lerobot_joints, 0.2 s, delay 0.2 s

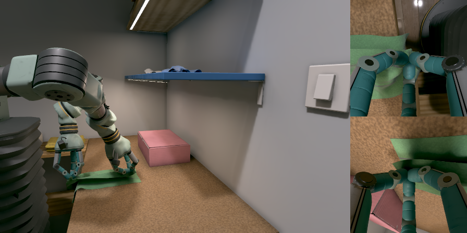R joints 100 27 -122 110 -134 54 124, 541 -67 43, 39 24 -89, -74 66 -15, 0, tips 0 -9 143, 6 3 142, -7 5 143. L joints 92 10 -108 122 -125 73 -61, 337 -66 43, 1 -24 -97, -92 -39 8, 1, tips 0 9 143, 8 -3 143, -7 -3 143. Torso joints 306. Base. Camera 461 -870 385, 30 94 -17, 95 -31 1
{"right_j1.pos": 99.6, "right_j2.pos": 26.8, "right_j3.pos": -122.2, "right_j4.pos": 109.7, "right_j5.pos": -134.4, "right_j6.pos": 53.7, "right_j7.pos": 123.9, "right_grip.pos": 0, "right_thumb_x.pos": 0.0, "right_thumb_y.pos": -8.7, "right_thumb_z.pos": 143.0, "right_index_x.pos": 6.5, "right_index_y.pos": 2.5, "right_index_z.pos": 142.3, "right_middle_x.pos": -7.4, "right_middle_y.pos": 5.0, "right_middle_z.pos": 142.8, "left_j1.pos": 91.6, "left_j2.pos": 9.6, "left_j3.pos": -107.5, "left_j4.pos": 121.6, "left_j5.pos": -125.5, "left_j6.pos": 73.0, "left_j7.pos": -61.3, "left_grip.pos": 1, "left_thumb_x.pos": 0.0, "left_thumb_y.pos": 9.4, "left_thumb_z.pos": 142.7, "left_index_x.pos": 7.6, "left_index_y.pos": -3.3, "left_index_z.pos": 142.9, "left_middle_x.pos": -7.4, "left_middle_y.pos": -3.3, "left_middle_z.pos": 143.0, "t1.pos": 306.3, "forward.pos": 0.0, "left.pos": 0.0, "turn_left.pos": 0.0}

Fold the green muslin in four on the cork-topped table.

{"right_j1.pos": 98.9, "right_j2.pos": 27.9, "right_j3.pos": -122.5, "right_j4.pos": 109.8, "right_j5.pos": -135.2, "right_j6.pos": 53.2, "right_j7.pos": 123.6, "right_grip.pos": 6, "right_thumb_x.pos": 0.0, "right_thumb_y.pos": 6.5, "right_thumb_z.pos": 133.8, "right_index_x.pos": -13.7, "right_index_y.pos": -7.6, "right_index_z.pos": 127.1, "right_middle_x.pos": 13.3, "right_middle_y.pos": -7.7, "right_middle_z.pos": 126.8, "left_j1.pos": 90.7, "left_j2.pos": 8.2, "left_j3.pos": -107.8, "left_j4.pos": 120.1, "left_j5.pos": -126.0, "left_j6.pos": 72.8, "left_j7.pos": -61.1, "left_grip.pos": 6, "left_thumb_x.pos": 0.0, "left_thumb_y.pos": -5.3, "left_thumb_z.pos": 133.8, "left_index_x.pos": -14.4, "left_index_y.pos": 7.7, "left_index_z.pos": 126.9, "left_middle_x.pos": 14.2, "left_middle_y.pos": 7.8, "left_middle_z.pos": 126.9, "t1.pos": 306.3, "forward.pos": 0.0, "left.pos": 0.0, "turn_left.pos": 0.0}
